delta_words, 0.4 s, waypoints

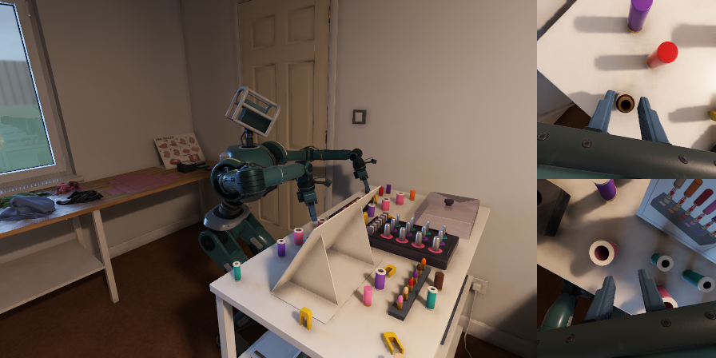R 167 507 1104, 21 98 0, 3 0 -100, 33. L 551 569 1600, 36 93 -5, -17 1 -99, 33. Base. Camera 603, -1 30 96, 100 3 0

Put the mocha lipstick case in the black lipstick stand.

R right 0 L right 0 close 20 B500500500
